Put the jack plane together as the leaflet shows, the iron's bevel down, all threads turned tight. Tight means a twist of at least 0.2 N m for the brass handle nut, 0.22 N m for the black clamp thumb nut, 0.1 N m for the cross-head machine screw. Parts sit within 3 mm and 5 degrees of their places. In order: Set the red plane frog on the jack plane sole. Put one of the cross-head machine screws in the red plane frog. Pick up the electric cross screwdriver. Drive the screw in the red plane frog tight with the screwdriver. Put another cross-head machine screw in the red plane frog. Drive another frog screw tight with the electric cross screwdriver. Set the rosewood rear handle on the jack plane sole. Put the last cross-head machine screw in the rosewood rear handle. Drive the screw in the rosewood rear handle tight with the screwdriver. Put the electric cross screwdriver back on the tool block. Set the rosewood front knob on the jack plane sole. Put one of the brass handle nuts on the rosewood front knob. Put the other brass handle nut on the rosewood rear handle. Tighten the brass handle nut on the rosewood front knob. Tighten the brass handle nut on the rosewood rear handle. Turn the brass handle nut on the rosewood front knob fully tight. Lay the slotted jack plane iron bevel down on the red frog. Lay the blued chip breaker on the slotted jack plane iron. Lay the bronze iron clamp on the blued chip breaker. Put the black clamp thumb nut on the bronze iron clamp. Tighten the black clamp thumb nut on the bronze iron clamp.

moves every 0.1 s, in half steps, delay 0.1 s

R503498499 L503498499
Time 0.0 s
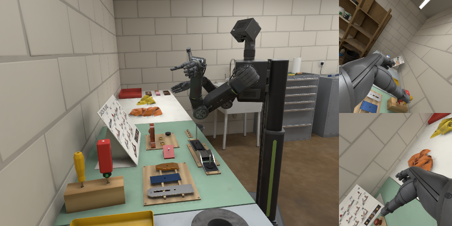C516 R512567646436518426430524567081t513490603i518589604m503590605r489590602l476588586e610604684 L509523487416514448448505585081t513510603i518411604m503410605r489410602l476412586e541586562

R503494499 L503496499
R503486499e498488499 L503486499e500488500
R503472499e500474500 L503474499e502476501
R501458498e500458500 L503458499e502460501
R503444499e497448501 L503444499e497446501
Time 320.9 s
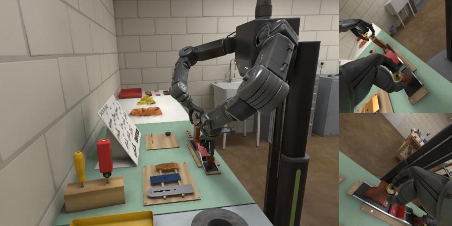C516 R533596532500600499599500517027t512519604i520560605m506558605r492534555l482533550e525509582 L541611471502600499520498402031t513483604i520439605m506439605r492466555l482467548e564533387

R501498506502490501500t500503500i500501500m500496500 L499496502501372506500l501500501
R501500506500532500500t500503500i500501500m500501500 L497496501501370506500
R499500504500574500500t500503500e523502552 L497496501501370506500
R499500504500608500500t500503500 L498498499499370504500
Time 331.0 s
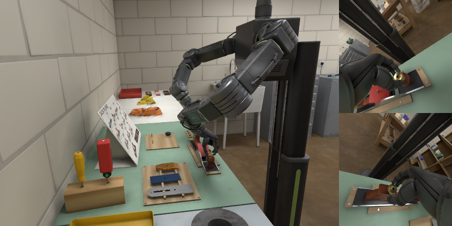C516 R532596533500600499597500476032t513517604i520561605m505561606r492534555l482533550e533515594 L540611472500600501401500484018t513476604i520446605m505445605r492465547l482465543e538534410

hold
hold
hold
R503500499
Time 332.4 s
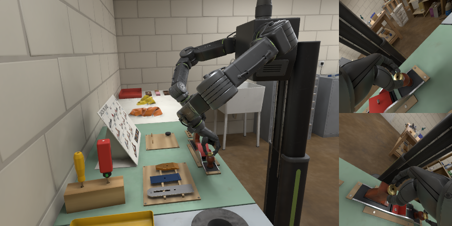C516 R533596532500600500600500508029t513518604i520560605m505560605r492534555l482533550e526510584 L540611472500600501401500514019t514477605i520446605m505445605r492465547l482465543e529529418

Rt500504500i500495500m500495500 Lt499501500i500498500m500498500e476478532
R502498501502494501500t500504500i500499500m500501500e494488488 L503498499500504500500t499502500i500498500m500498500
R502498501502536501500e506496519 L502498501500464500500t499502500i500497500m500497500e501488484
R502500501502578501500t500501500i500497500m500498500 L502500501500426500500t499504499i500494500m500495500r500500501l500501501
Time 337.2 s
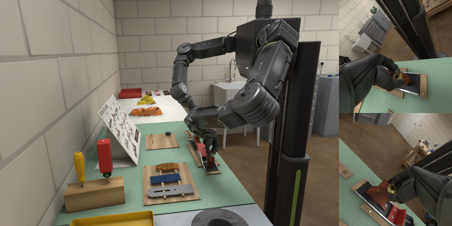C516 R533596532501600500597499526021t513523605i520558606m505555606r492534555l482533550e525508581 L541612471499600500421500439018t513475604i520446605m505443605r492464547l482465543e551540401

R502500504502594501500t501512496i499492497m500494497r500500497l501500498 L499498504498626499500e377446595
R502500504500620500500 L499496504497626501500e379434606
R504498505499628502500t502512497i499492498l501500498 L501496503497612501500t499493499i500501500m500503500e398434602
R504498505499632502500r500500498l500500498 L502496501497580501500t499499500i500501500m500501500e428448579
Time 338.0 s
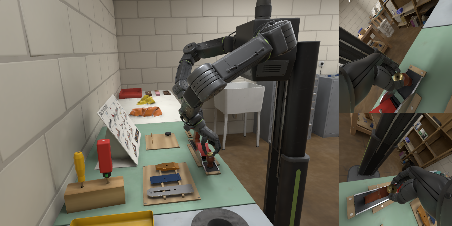C516 R532596533499600501560501420018t511524604i521556605m505554605r492533551l482533546e541508606 L540611472500600500405500530022t514479604i521445605m505442605r492464547l482465543e527527421

R507498500498614499500e575522564 L501498498500430500500t499503500
R507498500496578499500 L501498498500440500500
R507498497t506512496i498492498r500501499l500501499 Li500497500m500499500r500500502l500500502
R507498497497516501500 Lm500499500r500501503l500501503
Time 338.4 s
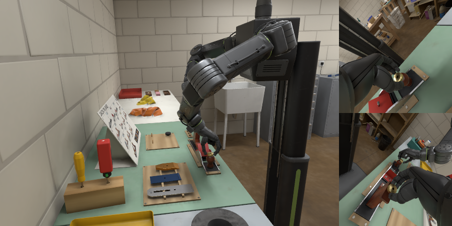C516 R532596533500600501506501400018t511524604i521556605m505554605r492533549l482534544e550511614 L540611472500600500400500500028t513481604i521442605m505440605r492464547l482465543e528524416

Lt500501500i499497500m500499500r500502504l501502505
Lr500501505
Rt505514496i499493498r499501499l500501499 Ll500500503
Lr500500503l500500502
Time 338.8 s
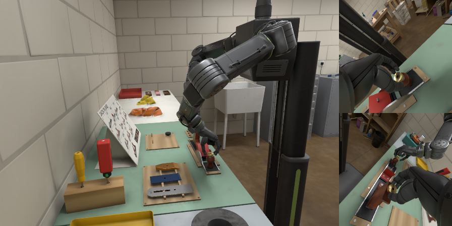C516 R532596533500600500502500400018t513524604i520556605m505554605r492534548l482534543e551511614 L540611472500600500400500497031t513482604i520439605m505439605r492466552l482467548e528524416

hold
R507498497500514500500e516514509 L501500498500486500500r500500502l500500501
R508500496501550498500t502514496r500501499e558552525 L501500498500450500500
R509500497501590498500e592580532 L504500498502414501500
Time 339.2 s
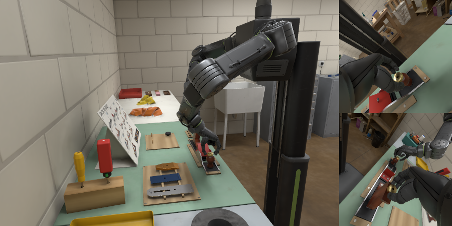C516 R533596533500600500499500400018t514524604i520555605m505554605r491535547l482535543e553513616 L540611472500600500400500493031t513482604i520439605m505439605r492466555l482467549e529525414

R508500498502618501500 L504500498502390501500l501500501
R506498499501632503500i499496499m500496499 L505498496502380501500e558492416
R504498498499636504500 L503498495502376501500
R501496498498636506500t505514496m500493498 L503498495502374501500
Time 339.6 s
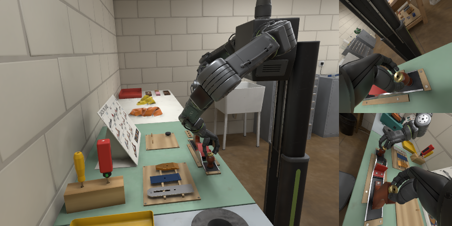C516 R534596533502600502444503418019t512524604i520554605m505556605r491536547l482535543e568527619 L540611472500600499420499440031t513482604i520439605m505439605r492466556l482467550e538524402

R499496497498636506500e529598454 L502500497502372501500
R499496497498622506500 L504498498502374501500
R502496497499584504500 L506498502503374499500
R502496497501546503500 L507496505506376499500
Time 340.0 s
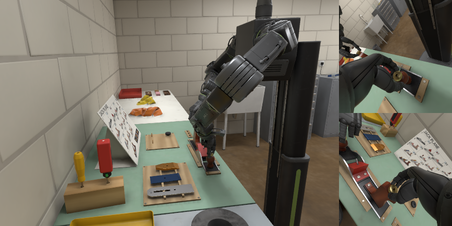C516 R533596533501600500404501473019t513524604i520555605m505555605r491536547l482535543e572541612 L540612471499600497476497403031t513482604i520439605m505439605r492466556l482467550e548524391

L505496503504374501500
L503496499502374504500
L498498496501372506500
R501498498 L498498496501370506500
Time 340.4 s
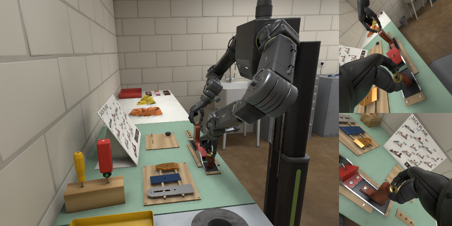C516 R533596533501600500401501486019t514524604i520555605m505556605r491536547l482535543e572543611 L542612472502600499542498409031t513482604i520439605m505439605r492466556l482467550e569536386

L497498498501370506500
L498496499501370506500e581586551
L498496499501372506500
L500496500499374504500e582596588
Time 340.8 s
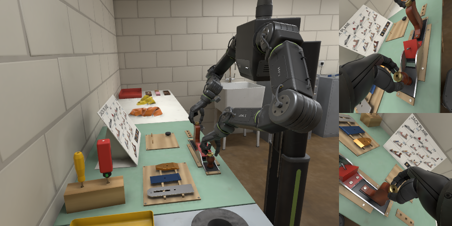C516 R533596533501600500401501486019t514524604i520555605m505556605r491536547l482535543e572543610 L541612472502600500590499457031t513482604i520439605m505439605r492466556l482467550e583549393

L498496506501382506500e641610631
L501498503501390503500t500499500i500501500m500502500e700606686
L506502495497414501500t500496500i500504500m500505500e692576683
L511506484494440498500m500505500e640538645
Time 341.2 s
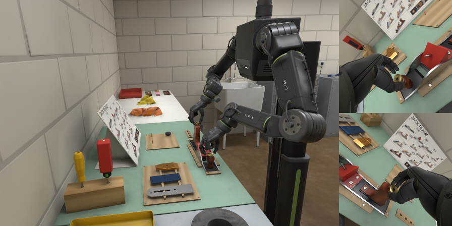C516 R533596533501600500401501486018t514524604i520555605m505555605r491536547l482535543e572543610 L539610474499600503598501518030t513482604i520439605m505440605r492466556l482467550e607565416

L510506485494466498500t500496500i500504500m500505500e575514585
Rt501511497m500494498 L506502492496486499500t500496500i500504500m500501500e535504541
Rt500509497i499496499m500495498 L503502495497524501500i500504500e524492500
Rt501510497i499495499 L502502497499566502500t499500500i500499500m500502499e516476455
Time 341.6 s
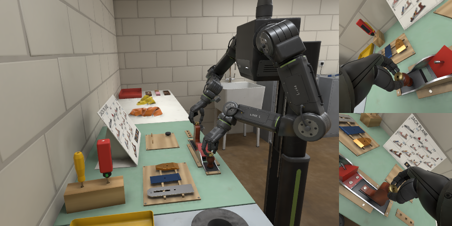C516 R533596533500600500401500486019t514524604i520555605m505555605r491536547l482535543e572543610 L541611472500600500593500536022t513478604i520443605m505443606r492466556l482467550e617567426

Rt501512496m500494498 L502500497499600502500t500495498i500502499m500505498r500500499l500500499
L502498497500618500500t500490498i499505499m500507498r500500497l500500498
Rt501509497i499497499m500496498 L502498497500624500500t501488497i499506499m500507498
Rt501510497i499496499m500494498 L502498497503626499500l501500498
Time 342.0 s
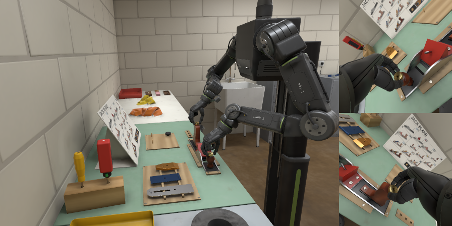C516 R533596533500600500401500486019t514524604i520555605m505555605r491536547l482535543e572543610 L541612472500600499599500486019t513476604i520444605m505444605r492466554l482467549e611560409

Rt501512497i499495499 L502498497503626499500t501488496i499506498m500508497r500500498l501500498
Rt501514496 L502498497501626498500r500500498
Rm500494498 L502498497501626498500r500500498l500500498
L502498494501626498500
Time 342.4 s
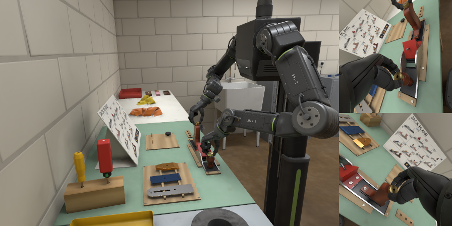C516 R533596533500600500401500486019t513524604i519555605m505555605r491536547l482535543e572543610 L541612472499600499567500426019t512476604i519445605m505445605r492466552l483467547e589548391

L502496494501624498500t502487497r500500498l500500498
L502496494501624498500i500504500r500500498
L501496496501624498500
L501498496502626497500i500505499r500499498l500499499
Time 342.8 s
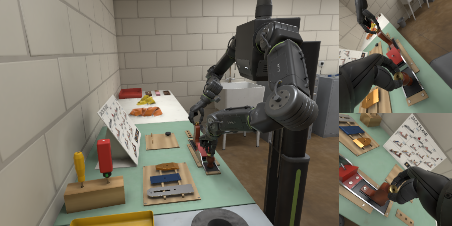C516 R533596533500600500401500486019t513524604i519555605m505555605r491536547l482535543e572543610 L540612472499600498505498400019t513476604i520444605m505445605r492466549l482467545e569539389

Rt501512497i500496499m500495498 L501498498502626497500
Rt501510497i500497499m500496498 L501498498502628497500
L503498499501628498500e413510566
L503498499499628497500t501489497i499506498r499499499l500499499e398492573
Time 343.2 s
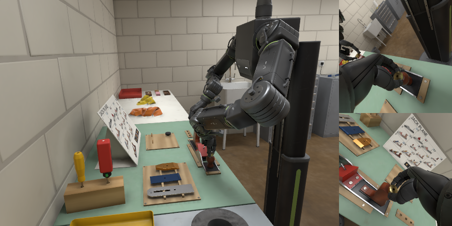C516 R533596533500600500401500486019t513524604i520555605m505555605r491536547l482535543e572543610 L540612472499600500441499420018t513475604i520444605m505444605r492465548l482466544e556540396

L503496499498626499500e385470579
L503496499498626499500e378452589
Rt501511497m500495498 L501498498498624499500e379438599
Rt501513496i499496499m500494498 L501498498498622499500e388432610
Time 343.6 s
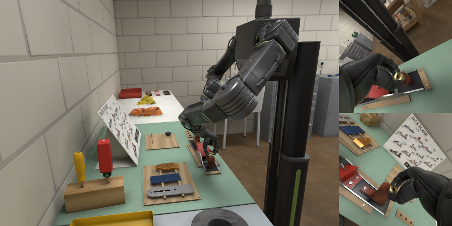C516 R533596533500600500401500486019t513524604i520555605m505555605r491536547l482535543e572543610 L540612472499600501403500477019t513477605i520446605m506446605r491465547l482465543e538535409

Rt501514496i499495499 L499498497497594501500e416442590
L501496496497556501500t500486496i499504499m499506498r500499500
hold
Rt500512497i499496499
